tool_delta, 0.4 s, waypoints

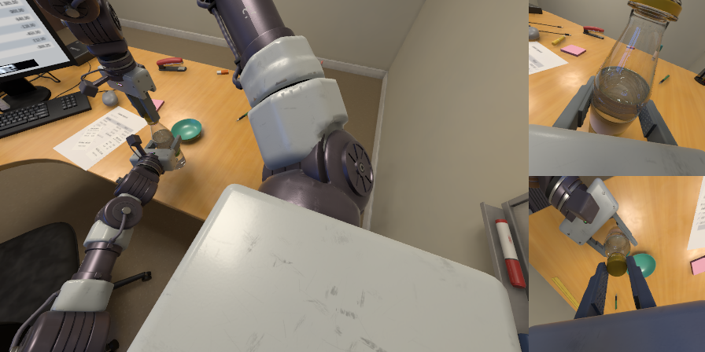R -314 371 440, 0 100 0, -90 0 44, 31. L -315 477 466, 0 21 98, 100 0 0, 60. Camera 580, 0 83 55, 100 0 0

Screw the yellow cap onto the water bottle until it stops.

R500500503500500559494 L500499500501500500495
